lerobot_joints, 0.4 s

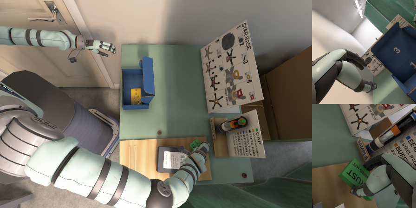R joints 7 79 -61 62 16 4 87, 286 -670 72, 0 0 -100, 92 -40 0, 48, tips 13 10 105, 18 69 106, 3 70 106. L joints 27 27 -56 91 67 -6 -28, 428 -54 194, 34 -58 -74, -39 63 -67, 43, tips 12 -11 104, 18 -67 106, 4 -67 105. Torso joints 423. Base. Camera 130 -450 930, 26 9 -96, 53 -85 7
{"right_j1.pos": 6.8, "right_j2.pos": 78.5, "right_j3.pos": -61.2, "right_j4.pos": 61.8, "right_j5.pos": 16.5, "right_j6.pos": 4.0, "right_j7.pos": 87.1, "right_grip.pos": 59, "right_thumb_x.pos": 12.9, "right_thumb_y.pos": 9.6, "right_thumb_z.pos": 104.5, "right_index_x.pos": 18.2, "right_index_y.pos": 69.3, "right_index_z.pos": 105.6, "right_middle_x.pos": 3.4, "right_middle_y.pos": 70.1, "right_middle_z.pos": 105.8, "left_j1.pos": 26.7, "left_j2.pos": 26.6, "left_j3.pos": -55.9, "left_j4.pos": 91.1, "left_j5.pos": 67.4, "left_j6.pos": -6.4, "left_j7.pos": -27.7, "left_grip.pos": 53, "left_thumb_x.pos": 12.2, "left_thumb_y.pos": -11.4, "left_thumb_z.pos": 104.5, "left_index_x.pos": 17.6, "left_index_y.pos": -66.8, "left_index_z.pos": 105.5, "left_middle_x.pos": 3.8, "left_middle_y.pos": -67.1, "left_middle_z.pos": 105.2, "t1.pos": 422.5, "forward.pos": 0.0, "left.pos": 0.0, "turn_left.pos": 0.0}

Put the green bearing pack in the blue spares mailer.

{"right_j1.pos": -11.1, "right_j2.pos": 90.8, "right_j3.pos": -41.8, "right_j4.pos": 89.8, "right_j5.pos": 15.9, "right_j6.pos": -14.9, "right_j7.pos": 101.4, "right_grip.pos": 40, "right_thumb_x.pos": 13.7, "right_thumb_y.pos": 21.9, "right_thumb_z.pos": 103.4, "right_index_x.pos": 17.9, "right_index_y.pos": 61.1, "right_index_z.pos": 105.1, "right_middle_x.pos": 3.5, "right_middle_y.pos": 65.2, "right_middle_z.pos": 105.2, "left_j1.pos": 26.6, "left_j2.pos": 26.6, "left_j3.pos": -55.7, "left_j4.pos": 91.3, "left_j5.pos": 67.5, "left_j6.pos": -6.6, "left_j7.pos": -27.7, "left_grip.pos": 53, "left_thumb_x.pos": 12.3, "left_thumb_y.pos": -11.3, "left_thumb_z.pos": 105.1, "left_index_x.pos": 17.7, "left_index_y.pos": -66.8, "left_index_z.pos": 105.5, "left_middle_x.pos": 3.8, "left_middle_y.pos": -67.0, "left_middle_z.pos": 105.1, "t1.pos": 422.0, "forward.pos": 0.0, "left.pos": 0.0, "turn_left.pos": 0.0}
